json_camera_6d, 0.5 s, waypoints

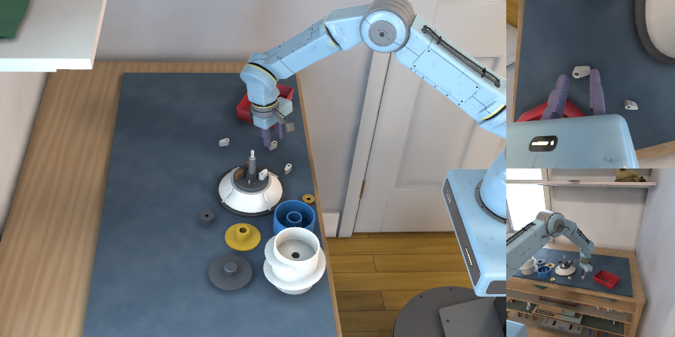R 39 -69 1695, 10 79 60, -67 50 -55, 33. Base. Camera 1158, 4 -72 -69
{"arm": {"position": [0.039, -0.069, 1.695], "rotation": [0.733, 0.350, -0.584, -0.673, 0.497, -0.548], "gripper": 0.033}, "base": [0.000, 0.000, 0.000]}

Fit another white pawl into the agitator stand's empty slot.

{"arm": {"position": [0.040, -0.060, 1.705], "rotation": [0.733, 0.349, -0.583, -0.673, 0.497, -0.548], "gripper": 0.033}, "base": [0.000, 0.000, 0.000]}
